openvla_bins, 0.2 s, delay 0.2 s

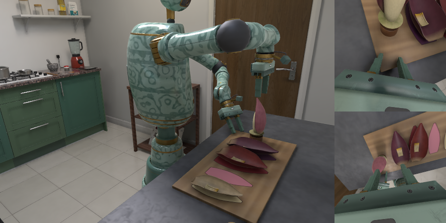R 377 -78 933, 4 95 32, -67 27 -69, 57. L 346 92 1149, 29 91 -31, -91 17 -38, 40. Base. Camera 512, -4 -94 -34

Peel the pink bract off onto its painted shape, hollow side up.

135 125 136 127 130 126 132 128 128 128 128 128 128 92 128 128 128
